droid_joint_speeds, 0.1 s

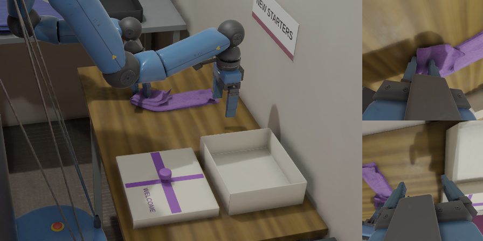R joints -6 20 85 0 -105 8, 553 -168 915, 0 0 -100, -4 -100 0, 94. L joints -16 -11 104 5 -83 63, 388 107 817, 14 -12 -98, 72 -67 19, 32. Torso joints 755. Base. Camera -110 -1507 1842, 31 77 -56, 94 -34 4

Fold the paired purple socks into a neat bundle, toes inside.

[0.00, 0.01, -0.01, 0.00, 0.00, 0.00, 0.00, 0.02, 0.00, -0.01, 0.01, 0.01, -0.03, 0.69, 0.000, 0.000, 0.000, 0.00]
